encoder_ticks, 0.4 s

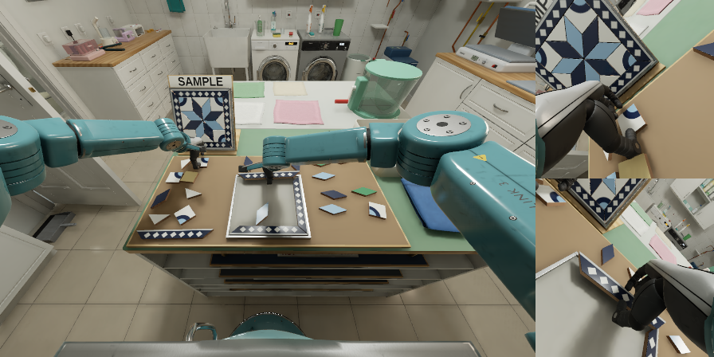R joints 94 9 -110 82 51 -63 88, 571 -4 37, -2 0 -100, 100 1 -2, 11, tips 16 29 107, 17 66 108, 6 45 63. L joints 98 33 -121 68 68 -35 58, 663 261 28, 0 0 -100, -100 -3 0, 29, tips 16 -17 107, 16 -78 107, 6 -43 74. Torso joints 308. Base. Head 0 49. Camera 146 0 511, 66 0 -75, 0 -100 0
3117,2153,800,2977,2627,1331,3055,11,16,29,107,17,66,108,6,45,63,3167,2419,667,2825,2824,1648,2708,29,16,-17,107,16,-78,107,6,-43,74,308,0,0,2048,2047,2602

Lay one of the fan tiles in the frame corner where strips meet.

3106,2150,798,2969,2618,1335,3058,0,17,40,102,19,56,103,6,45,63,3158,2416,668,2818,2818,1653,2712,30,16,-16,107,16,-79,107,6,-43,74,308,0,0,2048,2046,2602
